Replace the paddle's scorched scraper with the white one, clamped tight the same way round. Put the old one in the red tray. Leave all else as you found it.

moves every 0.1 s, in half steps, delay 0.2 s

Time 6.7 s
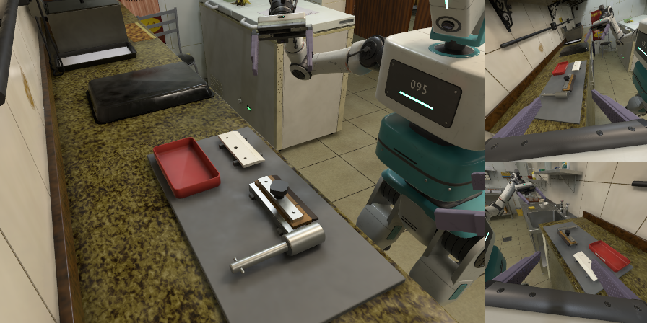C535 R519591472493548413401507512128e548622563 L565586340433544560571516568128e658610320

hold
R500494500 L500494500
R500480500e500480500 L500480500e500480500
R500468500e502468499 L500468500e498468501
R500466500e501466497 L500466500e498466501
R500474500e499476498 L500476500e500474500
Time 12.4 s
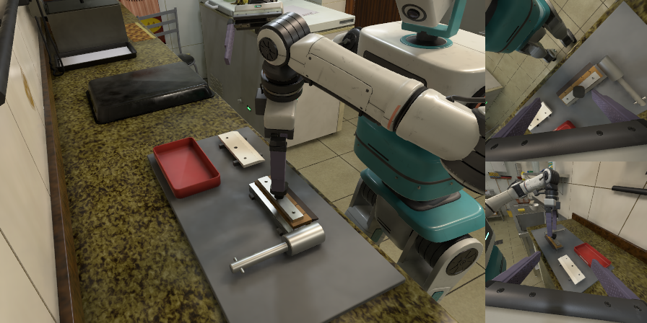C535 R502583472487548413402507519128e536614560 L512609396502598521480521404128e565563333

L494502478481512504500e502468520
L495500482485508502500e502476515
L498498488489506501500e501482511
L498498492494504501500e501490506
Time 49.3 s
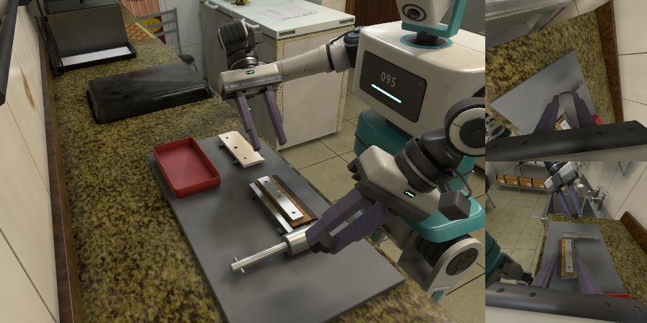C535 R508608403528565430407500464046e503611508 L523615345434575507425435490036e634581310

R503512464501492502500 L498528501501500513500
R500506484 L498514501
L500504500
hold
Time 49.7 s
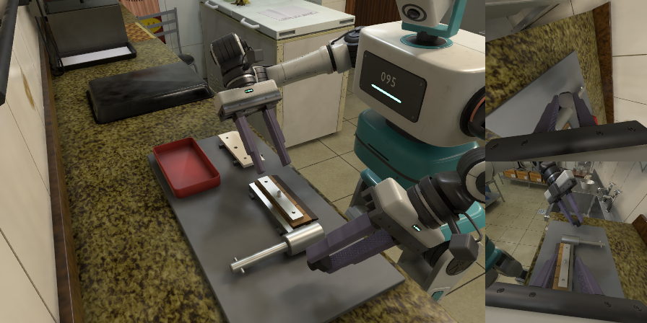C535 R509612394532567433410500457046e502610498 L522622345426567508433427489036e641591312

hold
hold
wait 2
R504514491
R509528483
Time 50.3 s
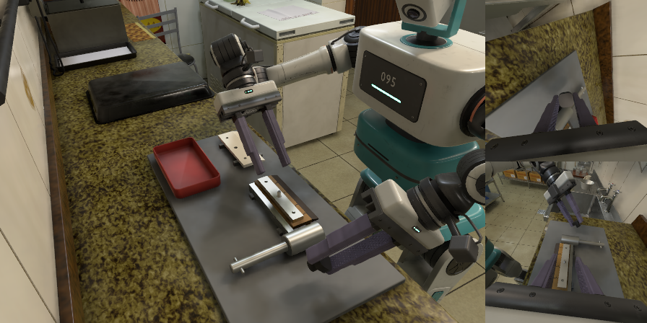C535 R509611395532567433410500457046e502610499 L522622345426567508432427489036e641590312

R512538477501500502500
R512540477
R509534483
R506528490
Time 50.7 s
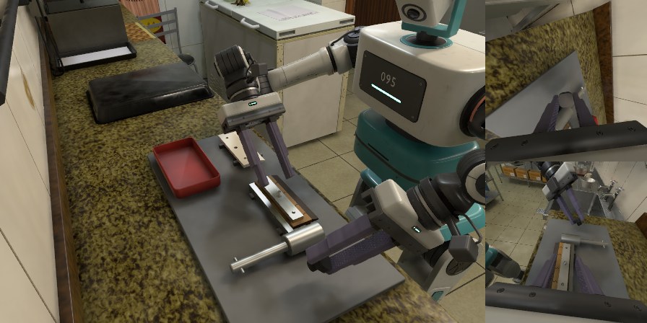C535 R511619390531568433410499457046e503614497 L522622345426567508432427489036e640590312

R503524494
R501520495500498500500
R501512497
hold
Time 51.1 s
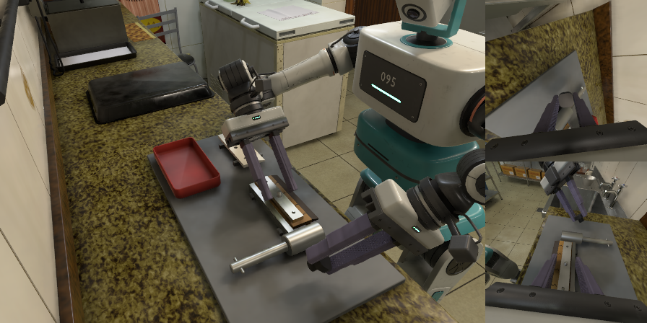C535 R512625388532568434410499457046e505617496 L522622345426567508432427489036e640590312

hold
R501500502500500500460
R500500500500500500460
R500500500500502500460
R500498500500500500460
R500500500500500500477
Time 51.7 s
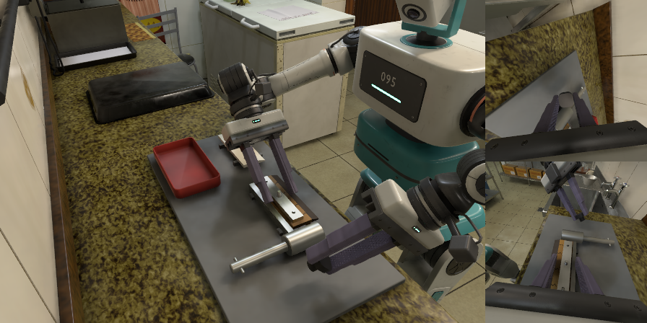C535 R512625388532568434410500457032e505617497 L522622345426567508432427489036e641590312

hold
hold
hold
hold
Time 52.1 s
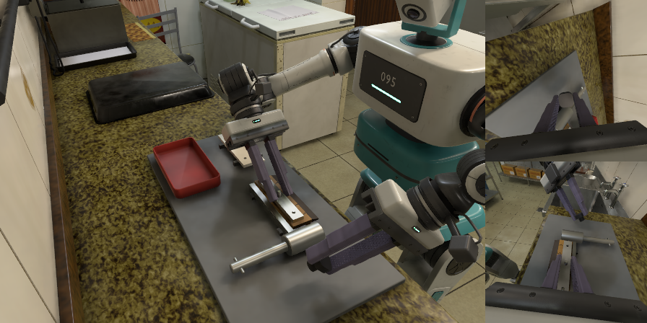C535 R512625388531568433410500457024e505617496 L522622345426567508432427489036e641590312

hold
R498490501
R498478501
R500464500
R497458499
R474458494500508500500
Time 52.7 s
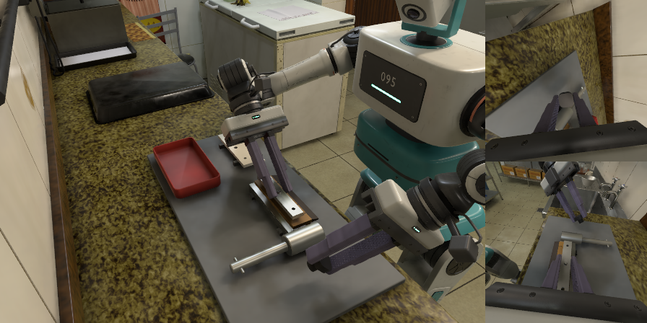C535 R512621388531568434410500457024e504614496 L522622345426567508432427489036e641590312

R447466489502516499500
R421486483500522500500
R409510478500526500500
R431542484500522500500e505518497
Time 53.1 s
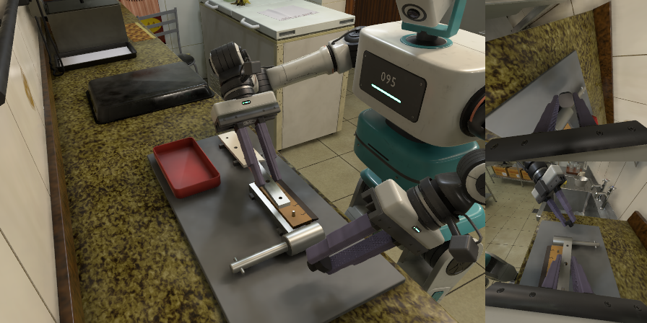C535 R504614386526568432407500464024e502609494 L522622345426567508432427489036e641590312

R460564491498512501500
R484566496498506501500
R496556500
R501540502
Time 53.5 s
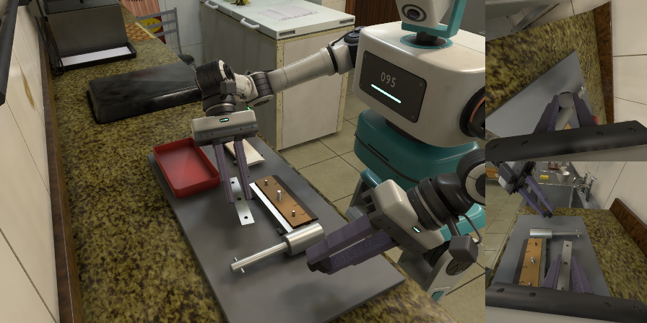C535 R490626383517568429403500477024e504614494 L522622345426567508432427489036e640591312

R501526502
R500512500
hold
R500500500
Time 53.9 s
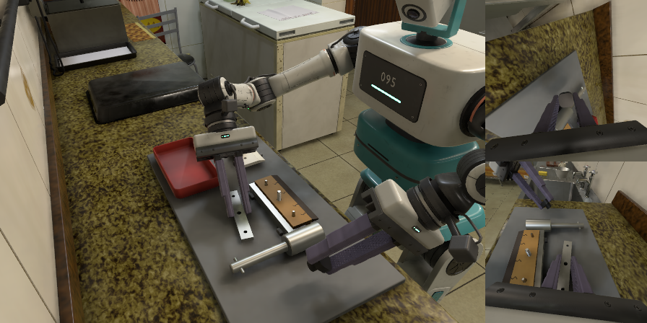C535 R490632384517568429403500477024e505617495 L522622345426567508432427489036e640591312

hold
R500500500500500500520
hold
hold
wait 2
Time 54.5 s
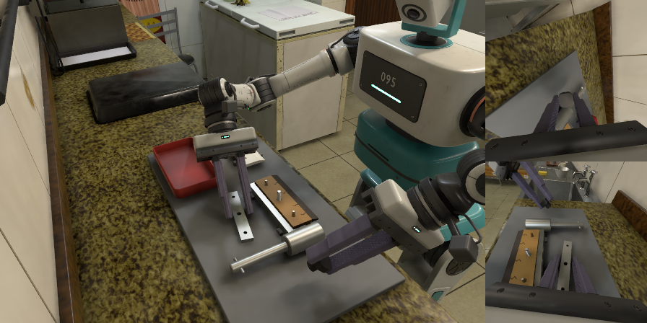C535 R490632383517568429403500477044e505617495 L522622345426567508432427489036e640591312

hold
R500480500
R501460502
R504440502500498500500
R513430506498496501534
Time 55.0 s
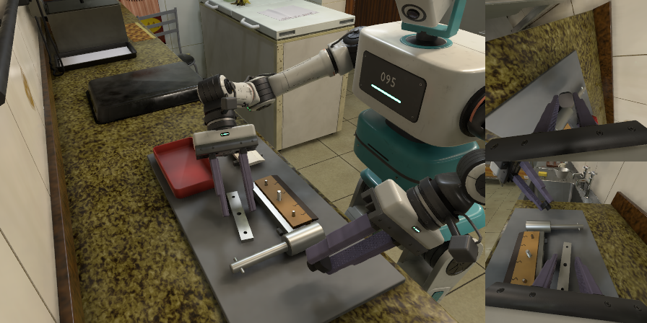C535 R490628384517568429403500477044e504615495 L522622345426567508432427489036e640591312

R541444523499488505500
R567464540498480508500
R575478547497478506500
R572490546497478506500
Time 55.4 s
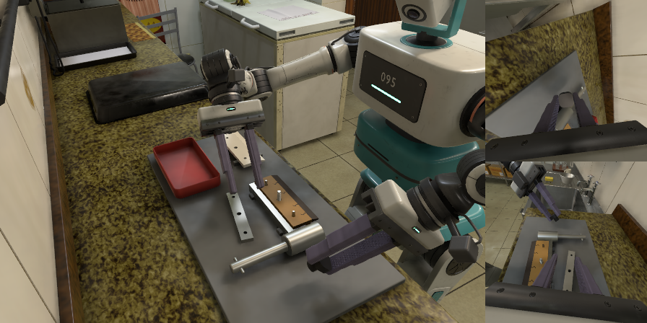C535 R497616387519568429404497471044e502610495 L522622345426567508432427489036e640591312

R557496535499484505500
R538498522499488503500e504512511
R520500511
hold
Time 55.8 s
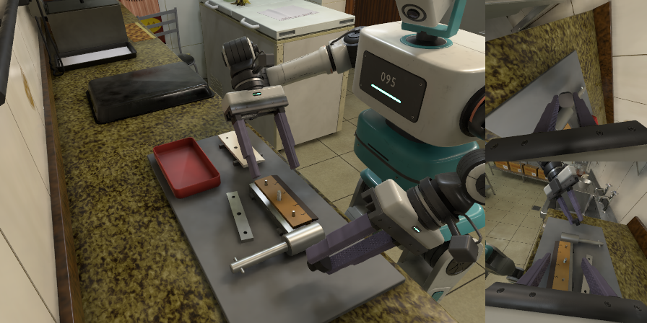C535 R511614396526568431410491458078e503613503 L522622345426567508432427489036e641591312

hold
hold
hold
hold
hold
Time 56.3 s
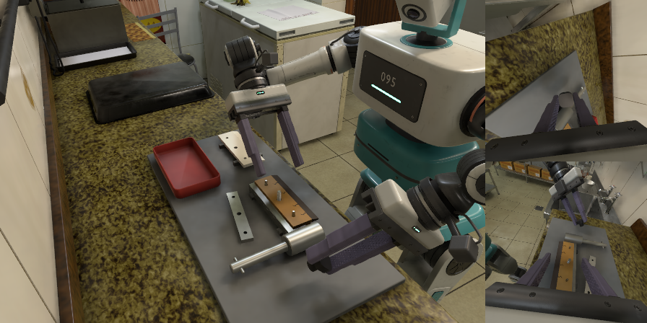C535 R512614397527568431410492457078e503613503 L522622345426567508432427489036e641590312

R502514492
R506528483498500501500
R509538476
R509540476
R506536483
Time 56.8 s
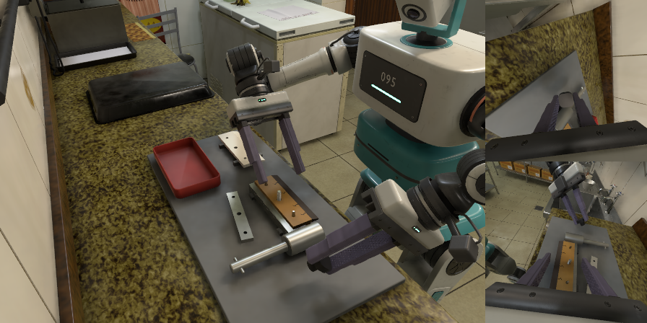C535 R513619393527567431410491457078e504616502 L522622345426567508432427489036e640590312

R505526488
R503522494
R502520496
hold
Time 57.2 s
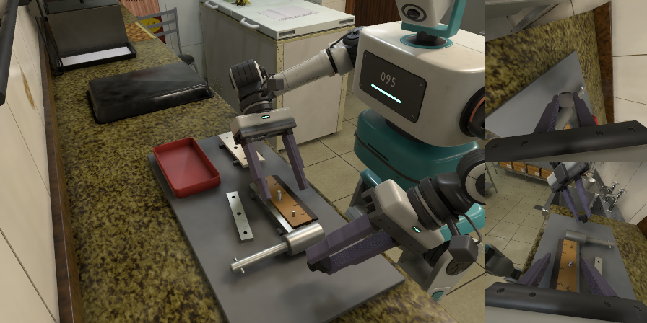C535 R515625390527567431410491457078e505619501 L522622345426567508432427489036e640590312

hold
R498500501
R500500500500500500460
R500500500500500500460
R500500500500500500460
hold
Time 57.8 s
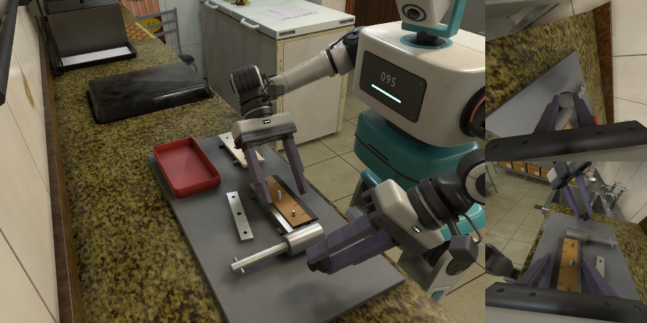C535 R515627390527567431410491457078e506620501 L522622345426567508432427489036e640590312

R500500500500500500460
R500500500500500500490
R500500500500500500490
R500500500500500500490
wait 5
R500490500
R500476500
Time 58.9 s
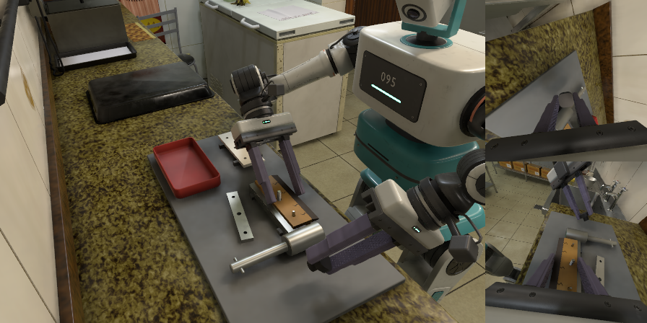C535 R515627390527567431410491457058e506620501 L522622345426567508432427489036e640590312

R500458500
R497446502
R477450516
R452458529
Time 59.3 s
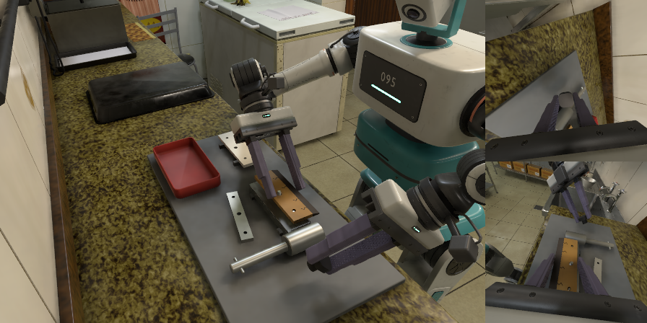C535 R515621390527567431410491457058e504615499 L522622345426567508432427489036e640590312

R429478545
R417494552
R413502554
R413502554
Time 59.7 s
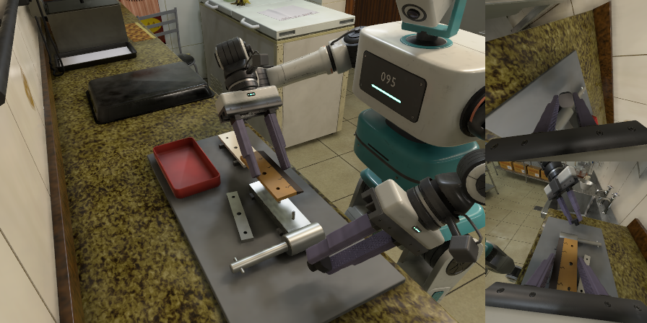C535 R503614398527567431410491457058e503611504 L522622345426567508432427489036e641591312

R412502555
R412504555
R413508554
R415510553
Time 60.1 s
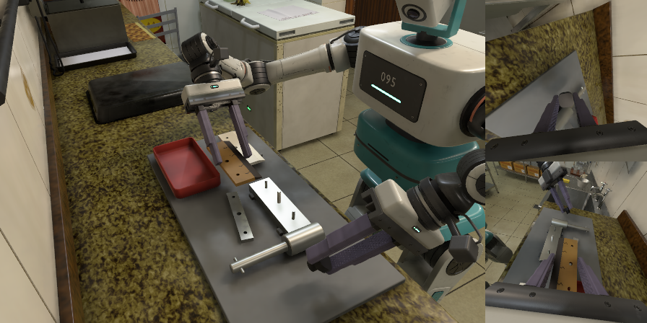C535 R486614409527567431410491457058e502609508 L522622345426567508432427489036e641591312

R420514550
R427516546
R445516533
R464512523
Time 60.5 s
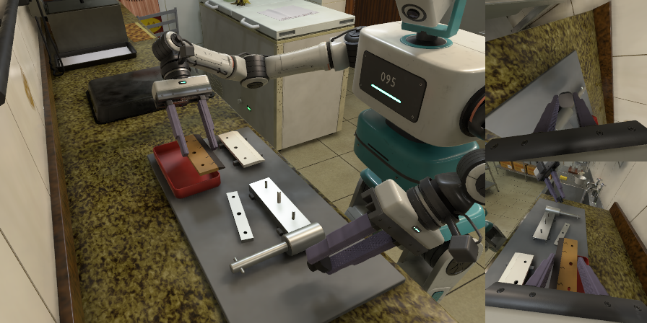C535 R465617422527567431410491456058e501603509 L522622345426567508432427489036e641591312

R483506510
hold
hold
hold
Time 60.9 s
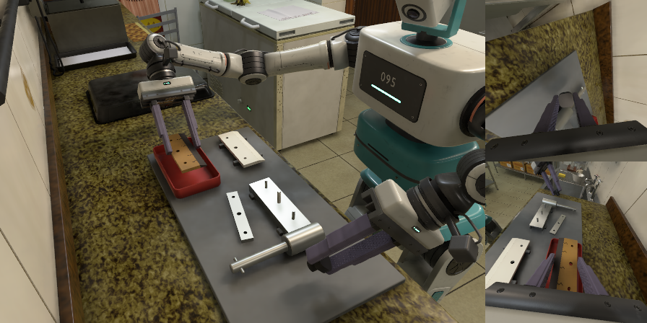C535 R458619426527567431410491457058e501601508 L522622345426567508432427489036e640590312

hold
hold
hold
R499520503501500497500
R498540504501502495500
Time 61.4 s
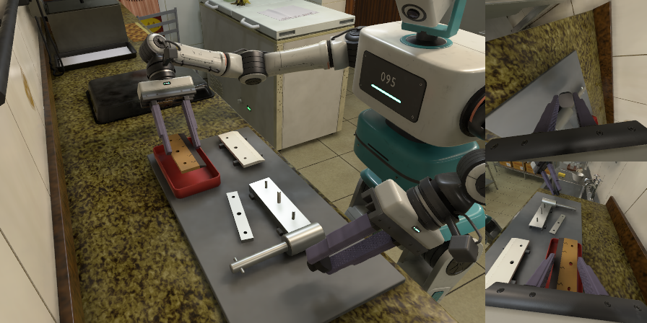C535 R458619426527567431410491457058e501601508 L522622345426567508432427489036e640590312

R497546502503502494500
R498540501503500494500
R500532500
R500522500
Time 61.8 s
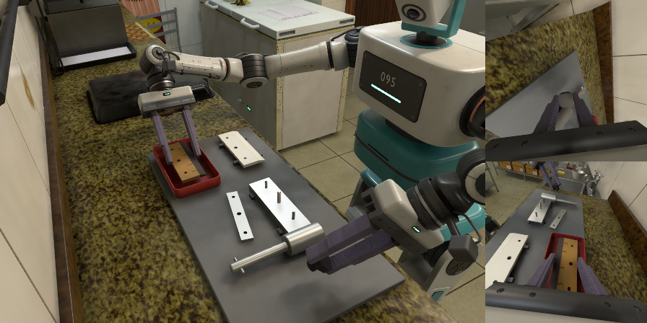C535 R458627427529567432410495457058e501604508 L522622345426567508432427489036e640590312

hold
R500502500
R500500500
hold
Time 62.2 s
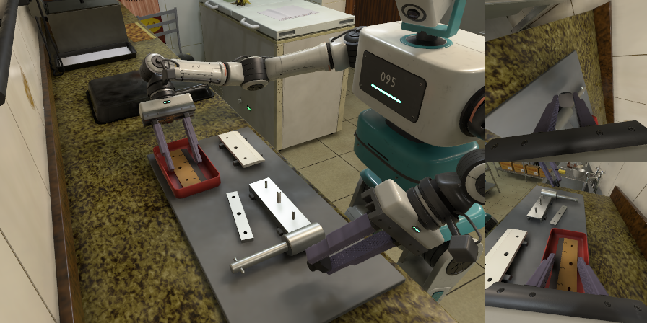C535 R458631427529567432410496457058e501606507 L522622345426567508432427489036e640590312

R500500500500500500510
hold
hold
hold
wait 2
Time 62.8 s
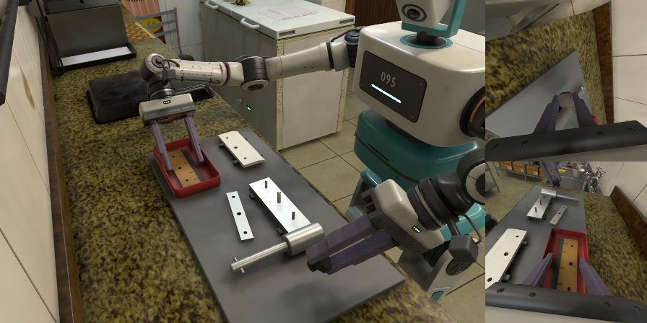C535 R458631427529567432410496457068e501606507 L522622345426567508432427489036e640590312

R500486500
R500470500
R500454500
R504444502500500500510
R518444515
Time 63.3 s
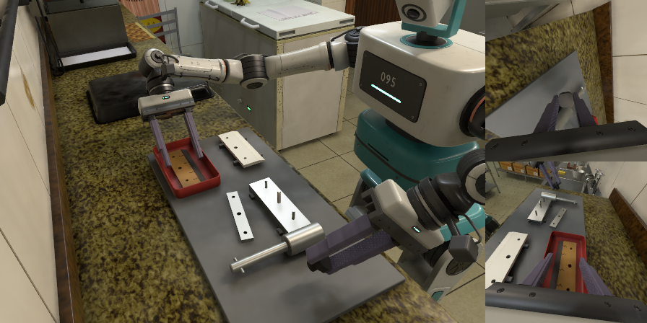C535 R458625427529567432410496457068e501603507 L522622345426567508432427489036e640590312

R536452530499500503500e507510540
R555474544
R568494555499500503500
R575502559497498502500
